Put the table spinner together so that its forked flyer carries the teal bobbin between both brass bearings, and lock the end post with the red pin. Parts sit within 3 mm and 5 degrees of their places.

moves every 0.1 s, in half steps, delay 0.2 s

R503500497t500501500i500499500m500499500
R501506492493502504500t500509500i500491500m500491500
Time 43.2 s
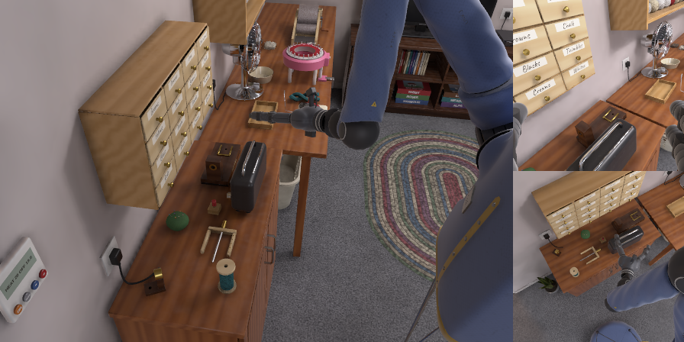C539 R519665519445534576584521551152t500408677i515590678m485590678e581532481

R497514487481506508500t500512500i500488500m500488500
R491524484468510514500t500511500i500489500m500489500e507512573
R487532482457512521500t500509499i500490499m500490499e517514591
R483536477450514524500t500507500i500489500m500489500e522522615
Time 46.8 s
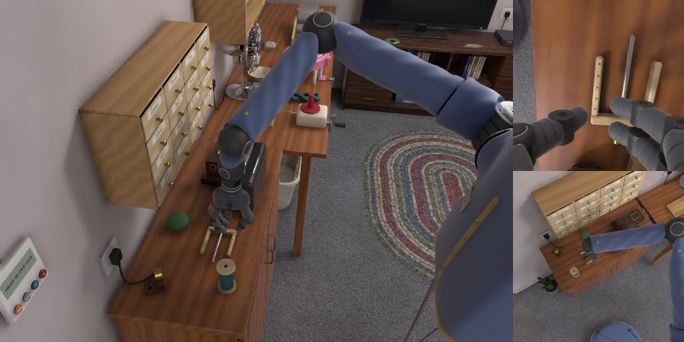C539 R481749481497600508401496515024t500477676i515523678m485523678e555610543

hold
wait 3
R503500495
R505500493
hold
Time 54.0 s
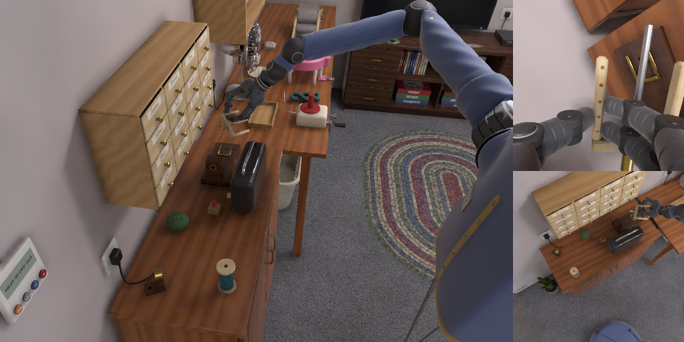C539 R474719601433574511557560444006t500485677i515513678m485513678e641621596

R453548448528462502500e409556486
R463530450524468501500e419548485
R471518459520476502500e422528482
R485508473511488501500e437522485
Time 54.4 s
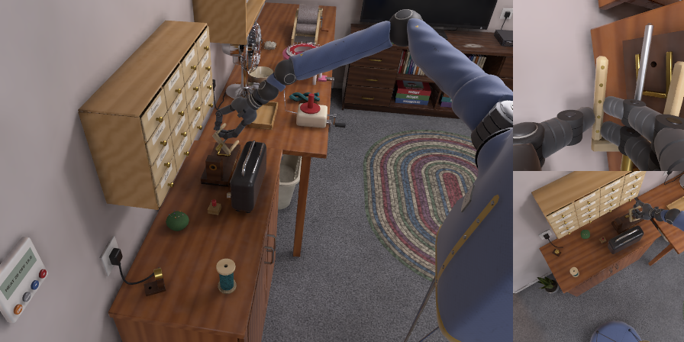C539 R464734595430571506568569474006t500485677i515513678m485513678e631628595

Re447518487
hold
hold
hold
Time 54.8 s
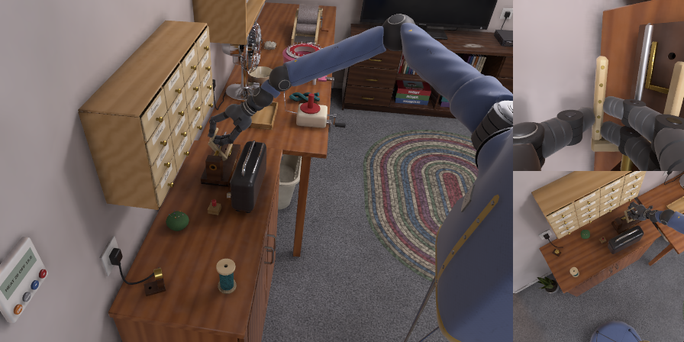C539 R460737590429571504570571488006t500485677i515513678m485513678e627630594

R500500497500498500500
R503500495
R508504491503498500500
R508504488
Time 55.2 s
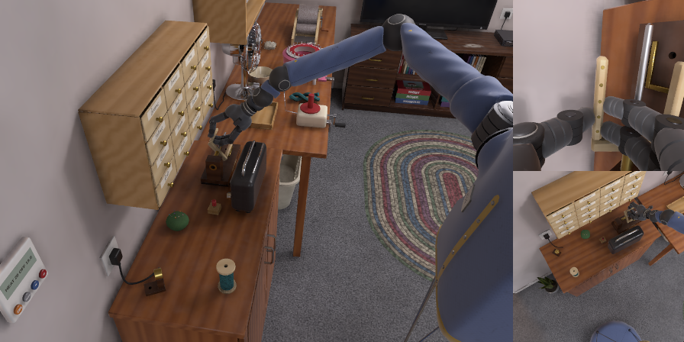C539 R460737590429571504570571489006t500485677i515513678m485513678e627630594

R504502486
R501500489
hold
hold
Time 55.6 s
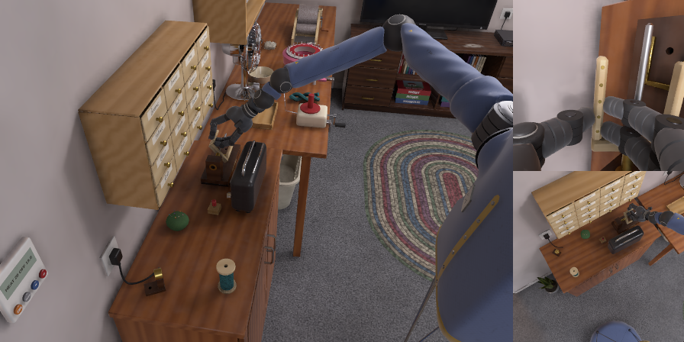C539 R461738587429570504570571490006t500485677i515513678m485513678e627631594

hold
hold
hold
R503496497
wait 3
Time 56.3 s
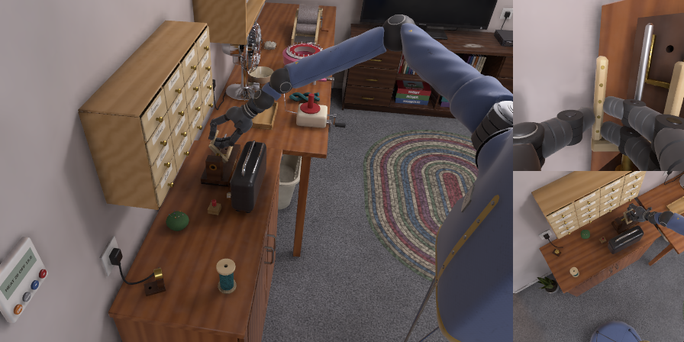C539 R461737587429570504570571490006t500485677i515513678m485513678e627631594

R502498499502500499500
hold
R500498494
R502500490
R502500490
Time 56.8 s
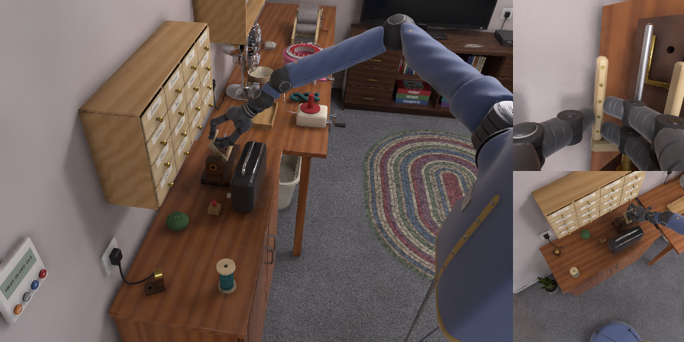C539 R461737587429571504570571490006t500485677i515513678m485513678e627630594

R502498490
R501498489
R501498489
hold
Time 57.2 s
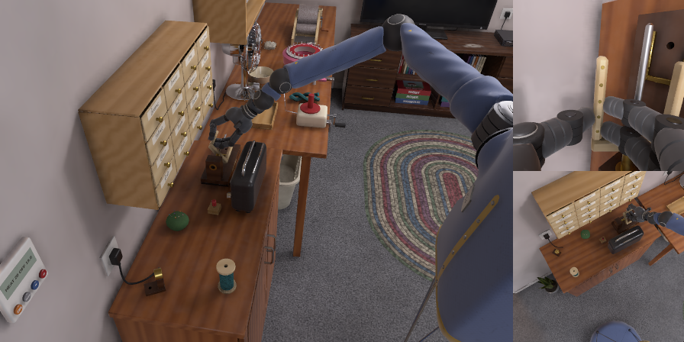C539 R461737585429571505570571490006t500485677i515513678m485513678e627631594

hold
hold
R502500493501502502500
R500502487
R499502483
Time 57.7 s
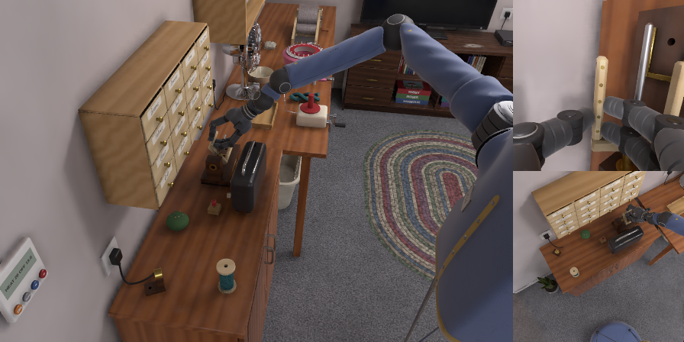C539 R460737585429571504570571490006t500485677i515513678m485513678e626630594

R499500480
R499498477
R499498477e447504484
R499500477
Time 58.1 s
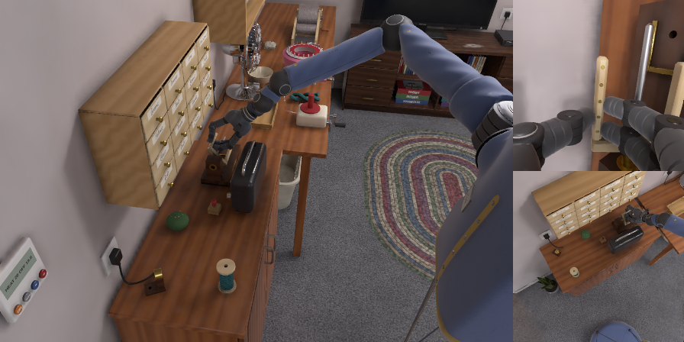C539 R460738582429570505570571490006t500485677i515513678m485513678e625631594

R499500480
R501500486
R502500490
hold
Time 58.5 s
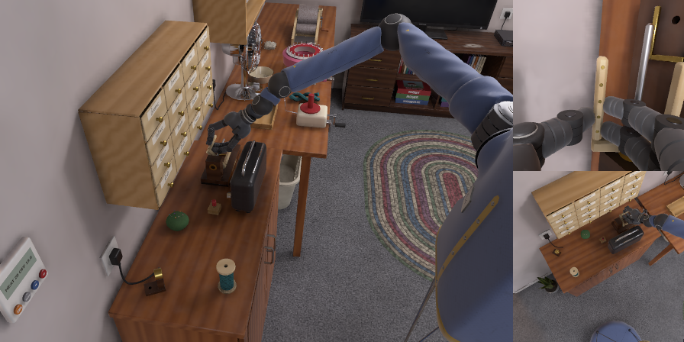C539 R459738578429570505569571490006t500485677i515513678m485513678e623630593

hold
hold
Rt500507498i500494498m500494498
Rt500501500i500499500m500499500
Rt500499500i500502500m500502500
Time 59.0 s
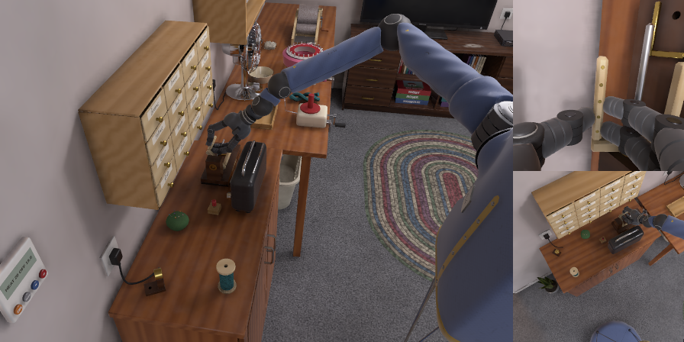C539 R459738577429570505569571490006t500485677i515513678m485513678e623630593

Rt500498500i500503500m500503500
Rt500497499i500504499m500504499
Rt500493499i500507500m500507500
hold
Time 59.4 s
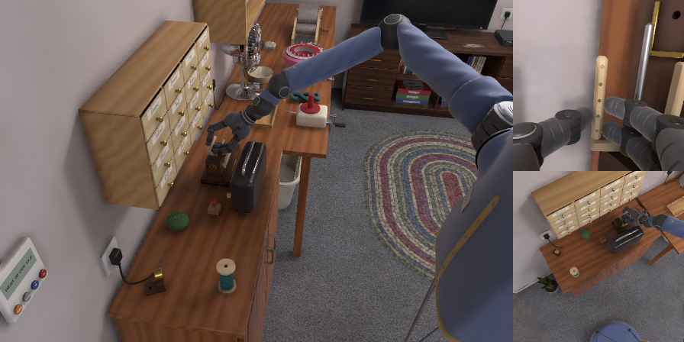C539 R459738577429570505570571490011t500482677i515515678m485515678e623630593

Rt500496500i500504500
Rt500499500
hold
R506490498
R513476497
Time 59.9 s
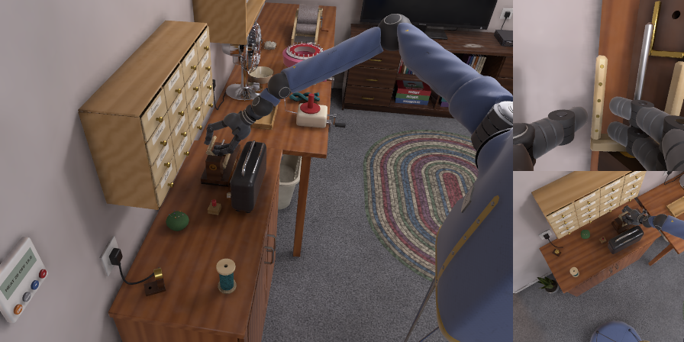C539 R459738577429570505570571490023t500476676i515521678m485522678e623630593

R510468497
R495470497
R477482501
R470500502
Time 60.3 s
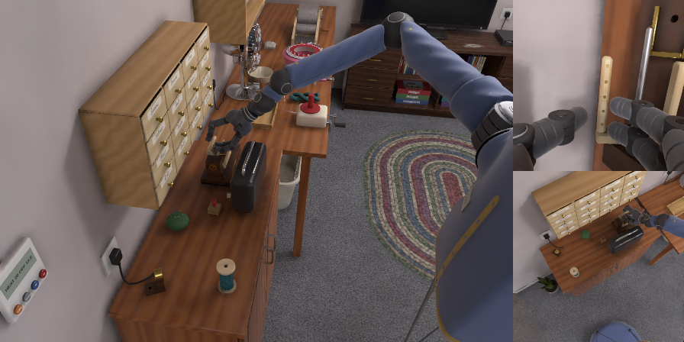C539 R461733576429570505569571490023t500476676i515521678m485522678e626629594

R473514502
R479518503
R483520501
R486520502
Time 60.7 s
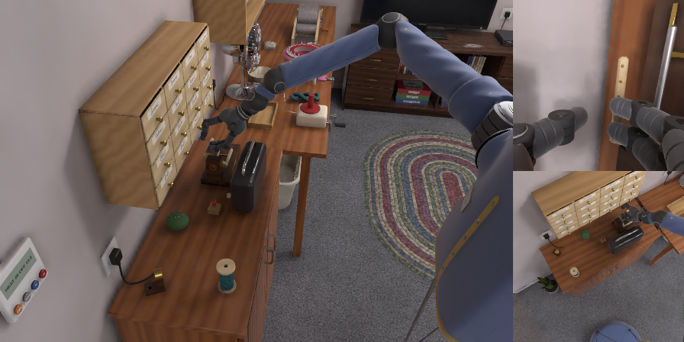C539 R454734577429570505570571490023t500476676i515521678m485522678e621628592

R489516499
hold
R500502497
R503500497
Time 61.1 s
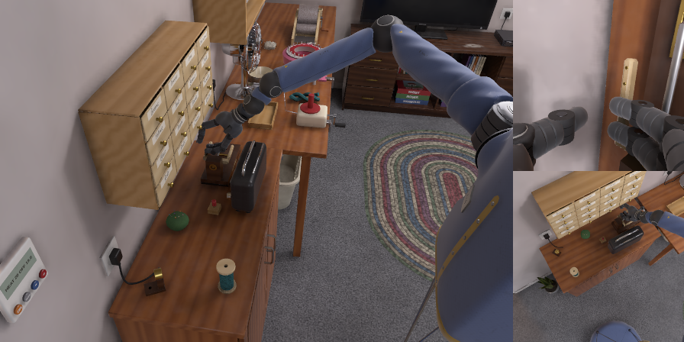C539 R451737578429570505570571490023t500476676i515521678m485522678e617630591

R510492497e463504487
R520476496
R531468497
R540476495
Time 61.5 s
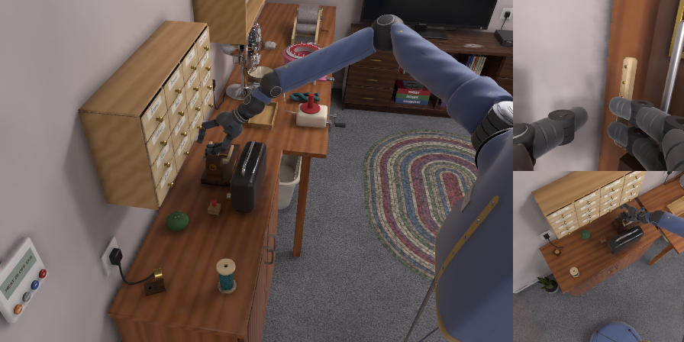C539 R452737578429570505570571490023t500476676i515521678m485522678e617630591

R534488497
R519496497
hold
hold
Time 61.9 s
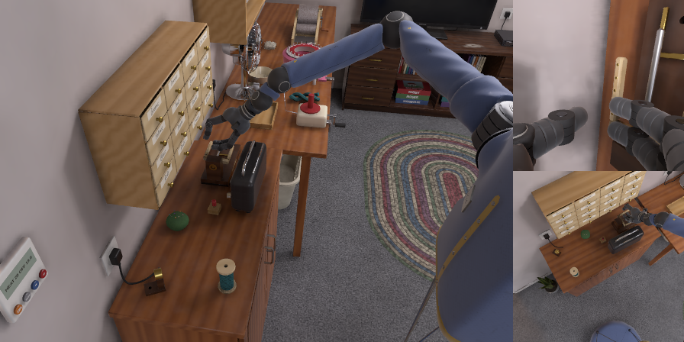C539 R459732577429570506569571490023t500476676i515521678m485522678e624628593

hold
R504498499514488498500t500492500i500509500m500509500
R505496503530472498500t500484500i500517500m500517500e464518491
R507494505547456497500t500483500i500518500m500518500
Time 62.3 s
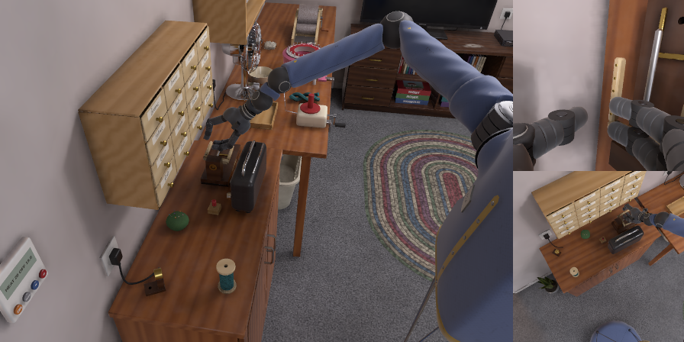C539 R459732577429570505570571491023t500476676i515521678m485522678e625628593

R509498508557448496500t500488500
R510492502563442497500
R516492497566440497500
R524486488567440495500e482516497
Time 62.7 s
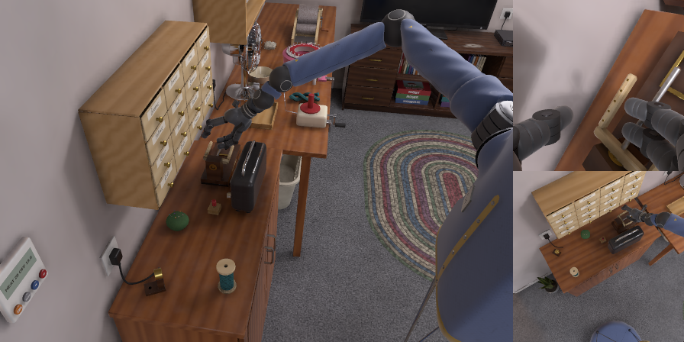C539 R460732579429570507566564538058t500459677i515539678m485539679e625627593

R532484476567442495500e491532502
R536482446564444492500e478508495
R531476419562448489500
R521472395551458488500
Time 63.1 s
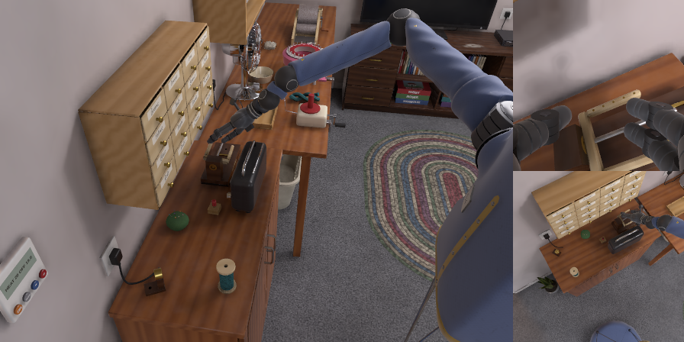C539 R465729576428569509540531586060t500458677i515540678m485541679e630626594

R518476385539470488500
R514478383529478488500e405460463
R512480385522482489500e401458458
R511480383518486490500e399464455
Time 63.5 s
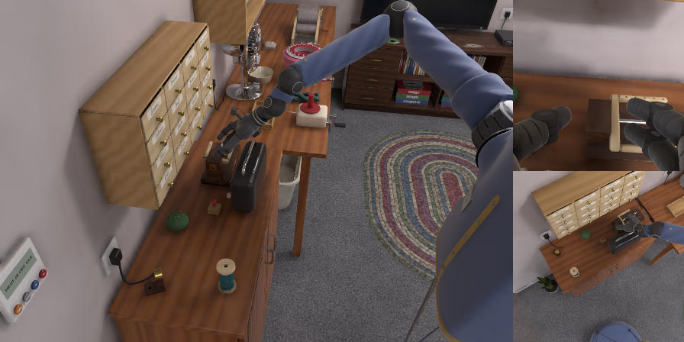C539 R470724554431571512514496599060t500458677i515540678m485541679e625619592

R511482383513486491500e399470452
R512486382512488492500e403474451
R514490383509488495500e409480452
R517496381507488496500e412486452
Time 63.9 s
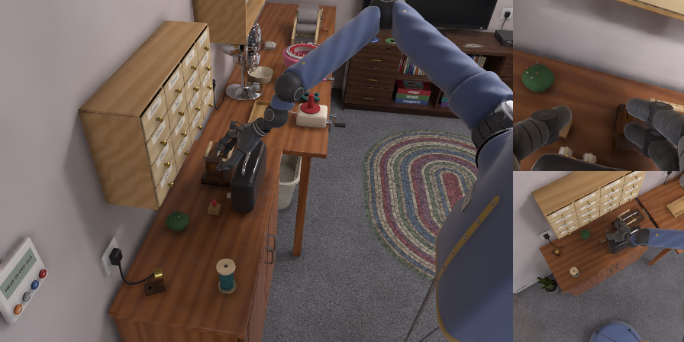C539 R472720531433573514502484599060t500458677i515540678m485541679e611609585

R521500382503490497500e416494454
R526508386500494500500e421506457
R532516389496496501500e428516462
R536526391494496502500e430526465
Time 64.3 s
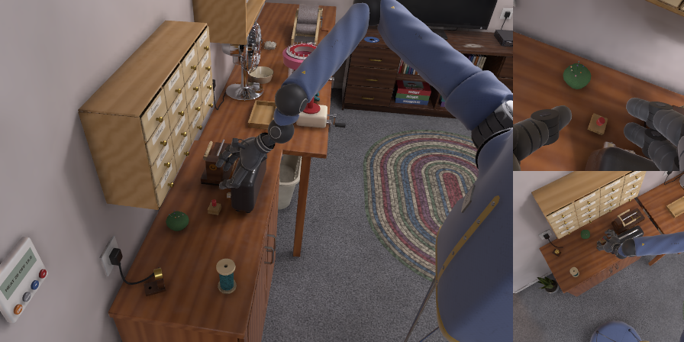C539 R475719507433574512495480598060t500458677i515540678m485541679e596602575

R540530393492496506500e435532466
R540534393491498508500e433546468
R541536394489500509500e433554468
R541540394489500509500e432558463
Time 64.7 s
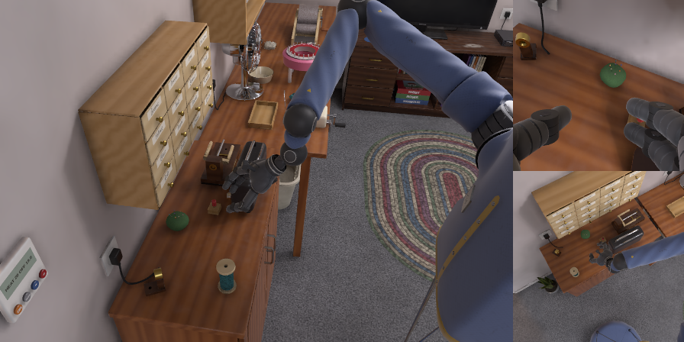C539 R482724485430572507493484598060t500458677i515540678m485541679e583602567

R541542394489500512500e432564461
R538542394488500513500
R539544391488500513500
R533548393488502513500e428588446
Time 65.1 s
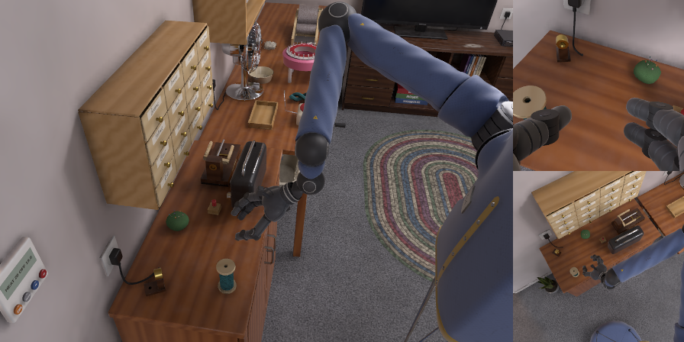C539 R490732463425566501494491599060t500458677i515540678m485541679e568608556

R526548401490502513500
R519542421492502512500
R515530443494502508500
R511514470
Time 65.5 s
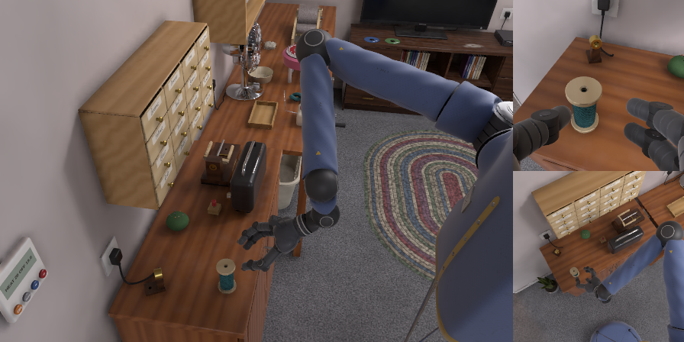C539 R495741443419558496494499600060t500458677i515540678m485541679e550623541

R510502484
hold
hold
R492508488503504500500
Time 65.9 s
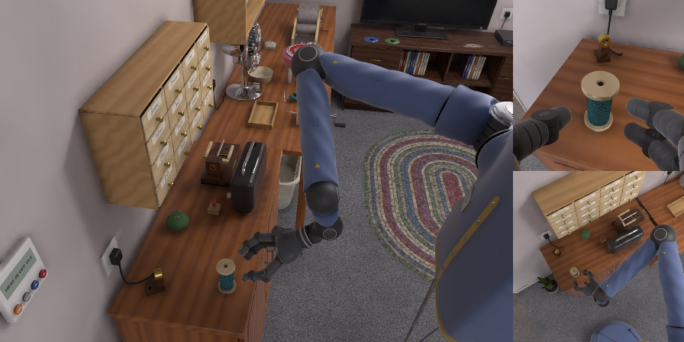C539 R495744439417556495495501600060t500458677i515540678m485541679e547633538

R475520490503506500500
R464528489
R461528491502504499500
R465524493
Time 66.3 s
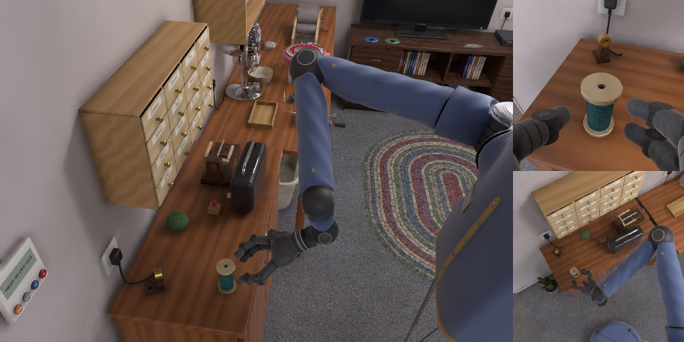C539 R491747439417556497497500600060t500458677i515540678m485541679e546636537

R472524495
R478518495e490470485
R485512495e491472484
R493504495
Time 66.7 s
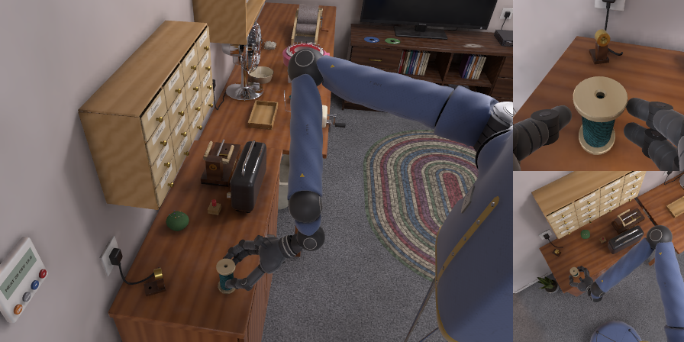C539 R483752439417556499498500600060t500458677i515540678m485541679e545635535

R502502496
hold
R505502493
Rt500504500i500496500m500495500
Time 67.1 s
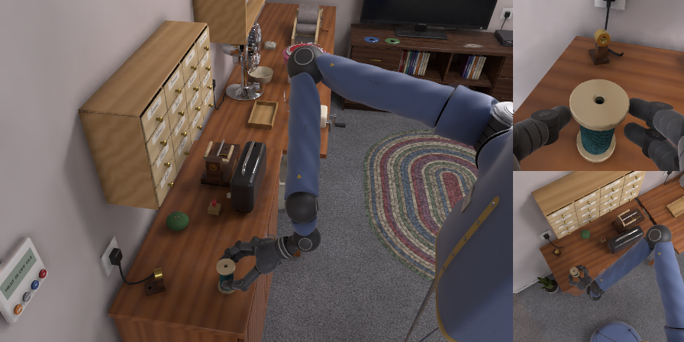C539 R481753439417556498498500600060t500458677i515540678m485541679e544632534

Rt500505500i500495500m500494500
Rt500505500
Rt500505500i500495500m500494500
Rt500505500i500495500m500494500
Rt500505500i500495500m500494500
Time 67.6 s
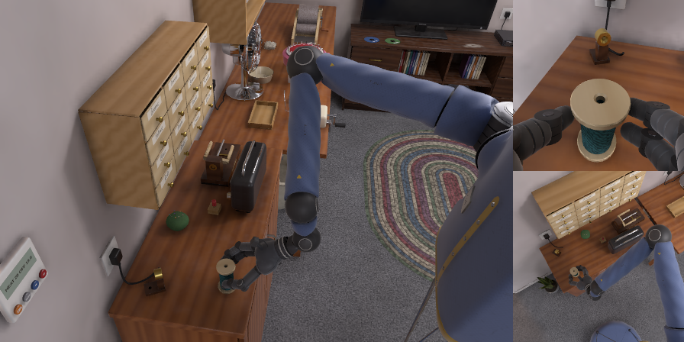C539 R481753439417556498498500600052t500462677i515537678m485536679e544632533

Rt500505500i500495500m500494500
Rt500505500i500495500m500494500
Rt500505500i500495500m500494499
Rt500500499i500495500m500499499
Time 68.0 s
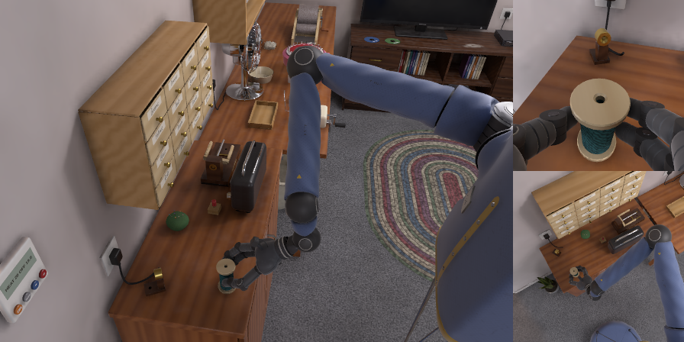C539 R481753439417556498498500600040t500468677i515531678m485530679e544632533

Rt500502499i500499500m500497499
Rt500509497i500495498m500492497
Rt500518495i500490497m500487496
Rt500522493i500486495m500483495
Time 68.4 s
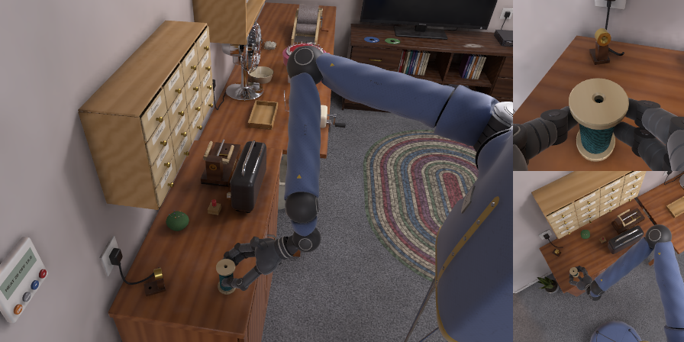C539 R481753439417556498498500600038t500468677i515528678m485528678e544632533

R505498496
R505484496
R505468493i500486496
R506458492
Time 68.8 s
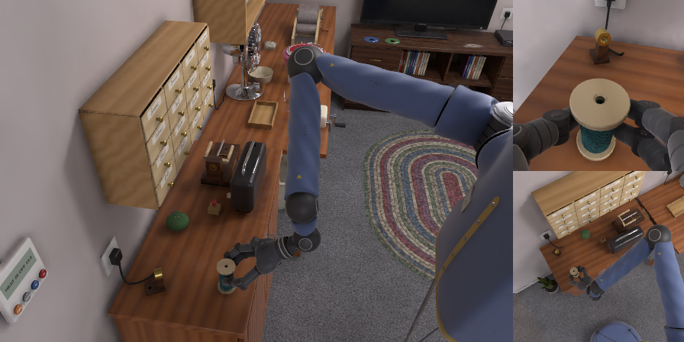C539 R481753439417556498498500600034t500471676i515527678m485527678e544632534

R505456493
R505458493
R505466493
R506482492
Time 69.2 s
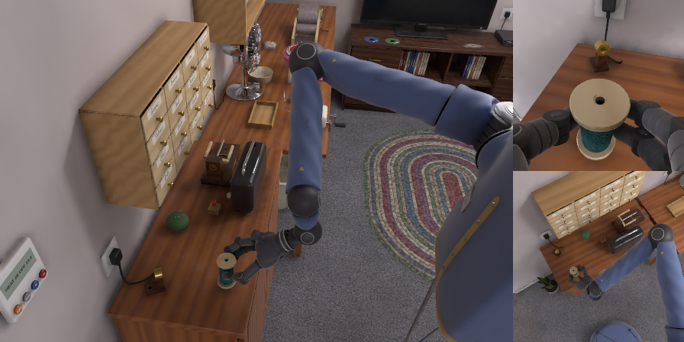C539 R481746439417556498498500600034t500471676i515527678m485527678e545629535

R505494493
hold
hold
R496494517500504497500
